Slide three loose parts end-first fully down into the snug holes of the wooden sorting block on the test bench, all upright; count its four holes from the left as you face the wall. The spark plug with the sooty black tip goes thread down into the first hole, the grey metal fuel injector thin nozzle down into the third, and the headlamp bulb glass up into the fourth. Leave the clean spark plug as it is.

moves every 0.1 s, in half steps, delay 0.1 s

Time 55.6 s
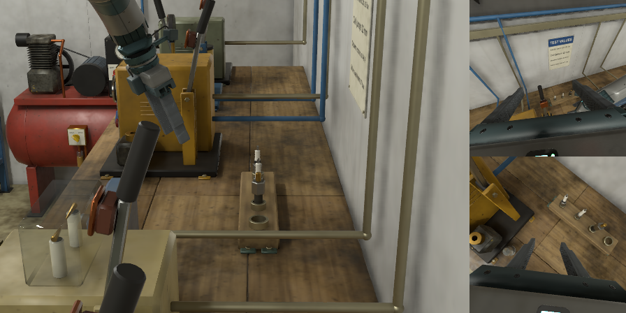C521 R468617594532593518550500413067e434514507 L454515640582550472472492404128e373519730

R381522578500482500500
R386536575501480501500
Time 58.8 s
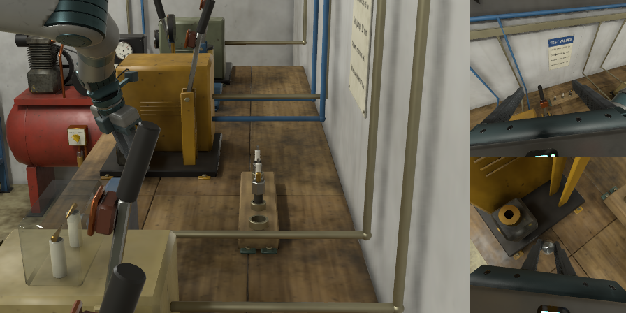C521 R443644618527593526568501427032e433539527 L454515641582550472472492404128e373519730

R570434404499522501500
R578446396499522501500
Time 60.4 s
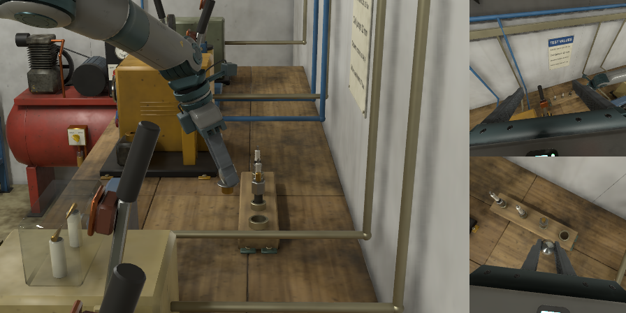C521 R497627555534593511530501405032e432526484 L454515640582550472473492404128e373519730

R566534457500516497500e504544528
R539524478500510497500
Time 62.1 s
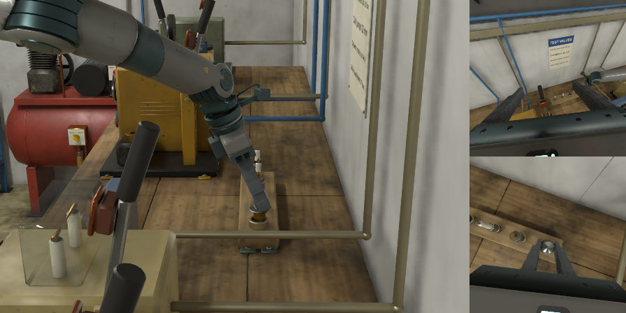C521 R513637544536593507517501402032e432535488 L454515640582550472473492404128e373519730

R496518499
R496520499
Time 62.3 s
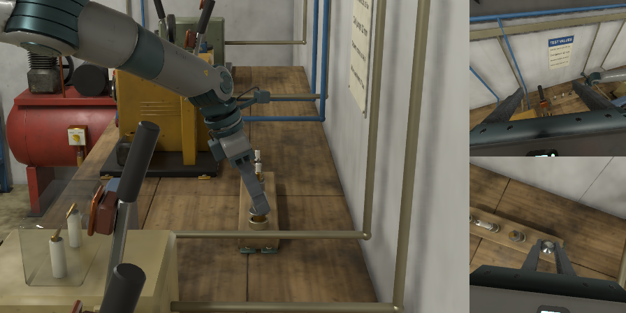C521 R513638544536593507518501402032e432536488 L454515640582550472473492404128e373519730

R499518499
R499514499
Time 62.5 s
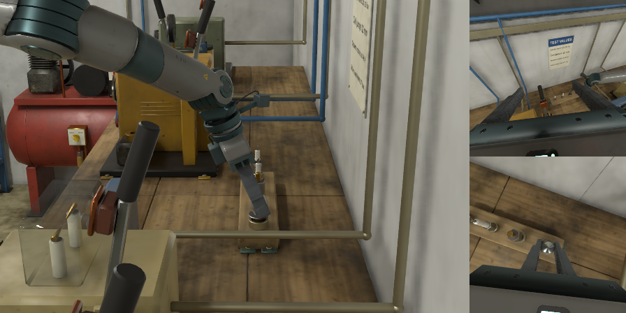C521 R513640544536593507518501402032e432537488 L454515640582550472473492404128e373519730

hold
hold
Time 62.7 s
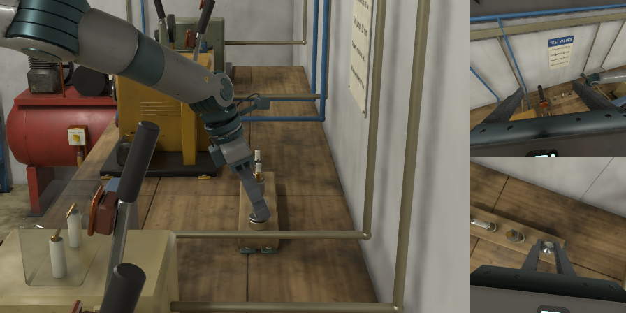C521 R513641545537593507518501402033e432538489 L454515640582550472473492404128e373519730

hold
hold
R496504499501500501534
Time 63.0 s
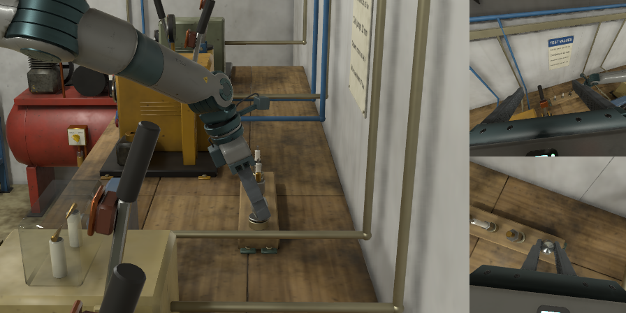C521 R513641545537593507518501402032e432538489 L453515640582550472473492404128e373519730

hold
hold
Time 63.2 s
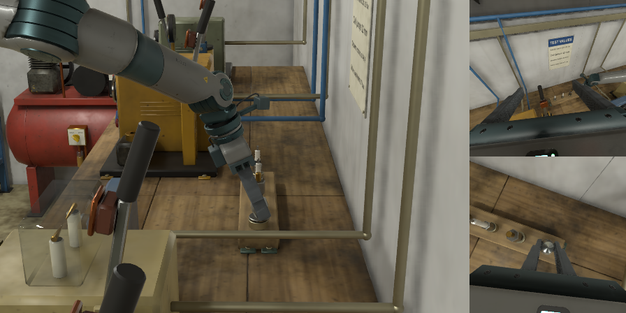C521 R513641545537593507518501402041e432539489 L453515640582550472472492404128e373519730

R497496497500500500500
R496488496
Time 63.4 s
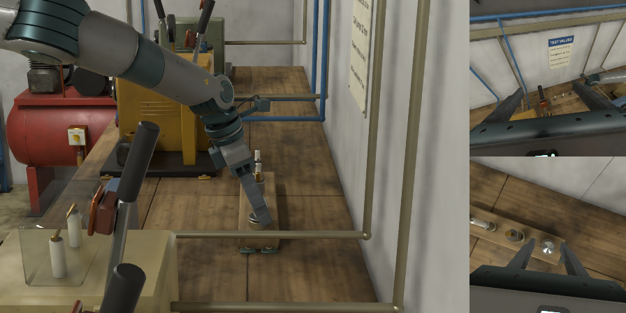C521 R513642545536593508518501402066e432539489 L454515640582550472473492404128e373519730

R493474496
R490452496
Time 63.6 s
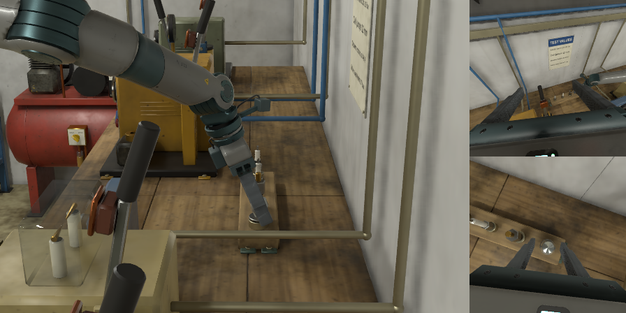C521 R513642545536593507518501402066e432539489 L454515640582550472472492404128e373519730

R487428496e500450482
R476410494e499434472
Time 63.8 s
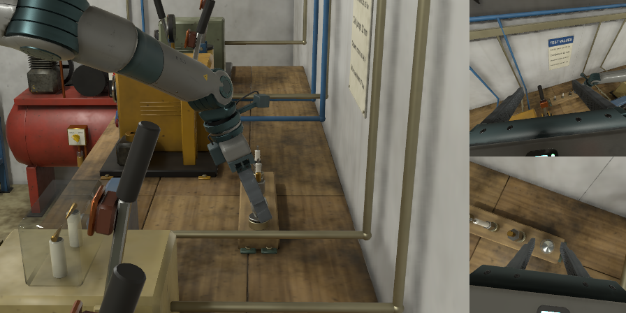C521 R512639544536593507518501402066e432537488 L454515640582550472472492404128e373519730

R460402491e495422461
R441402487
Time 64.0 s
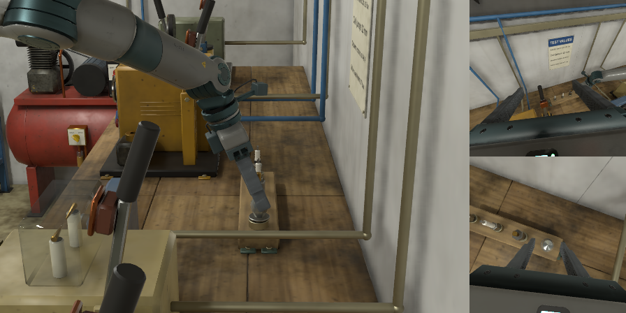C521 R511632544536593507518501402066e432531485 L454515640582550472472492404128e373520730

R428406484
R428418484
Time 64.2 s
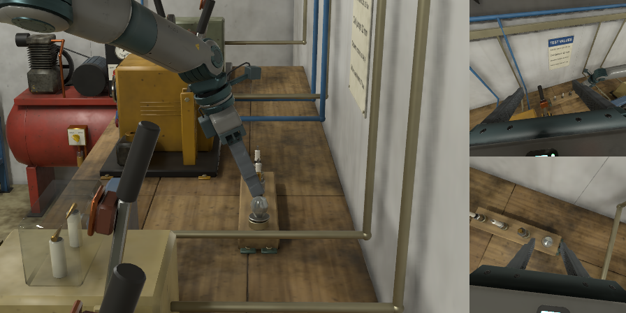C521 R507624544537593507518501402066e431525481 L454515640582550472472492404128e373519730

R438436485
R456456489
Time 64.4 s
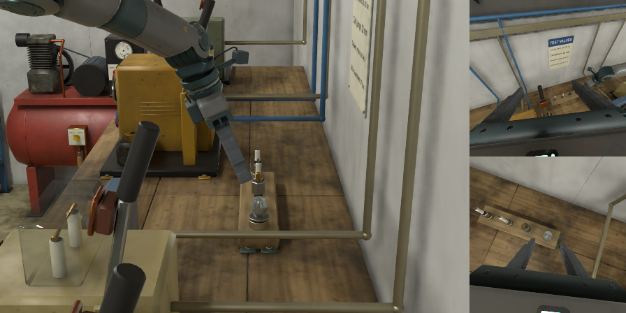C521 R502617542537593507518501402066e429519476 L453515640582550472472492404128e373519730

hold
hold
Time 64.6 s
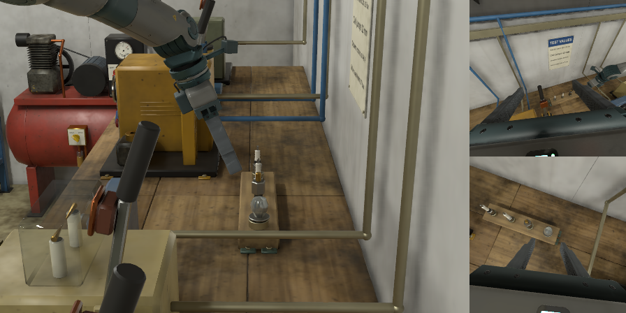C521 R497613542537593507518501402066e428515473 L453515640582550472472492404128e373519730

hold
R496496499
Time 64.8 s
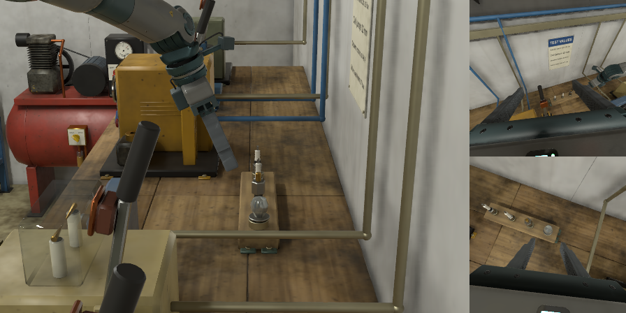C521 R496612541536593507517501402066e427514472 L454515640582550472472492404128e373519730

hold
hold
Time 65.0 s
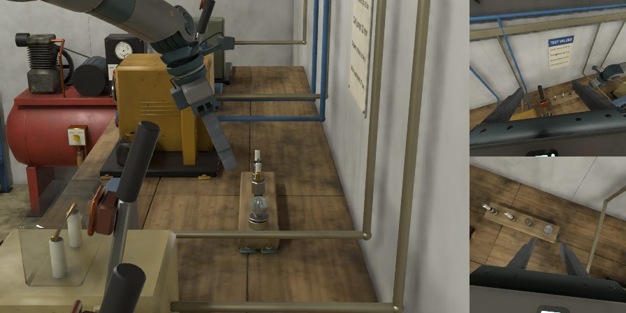C521 R496612541536593507518501402066e427514472 L454515640582550472473492404128e373519730

hold
hold
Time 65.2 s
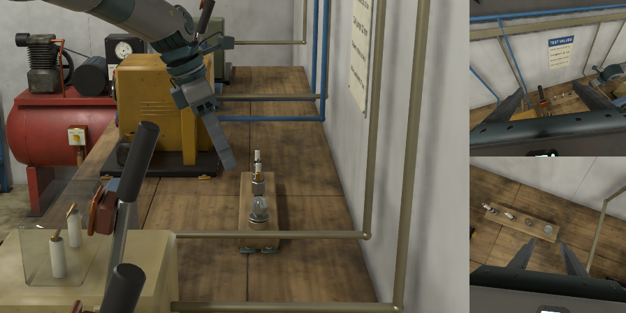C521 R496612541536593507518501402066e427514472 L454515640582550472473492404128e373519730

hold
hold
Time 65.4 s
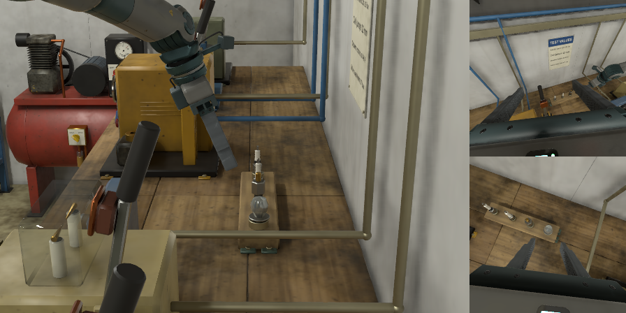C521 R496612541536593507518501402066e427514472 L454515640582550472472492404128e373519730

hold
hold
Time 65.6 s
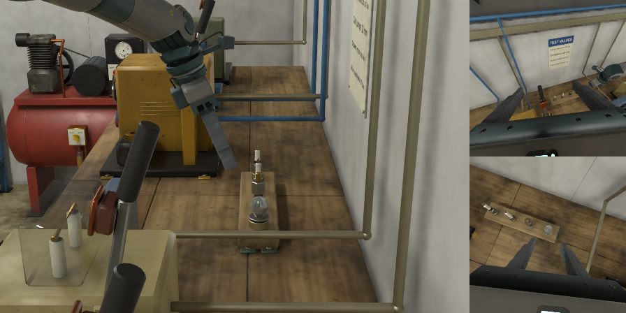C521 R496612541536593507518501402066e427514472 L454515640582550472472492404128e373519730

hold
hold
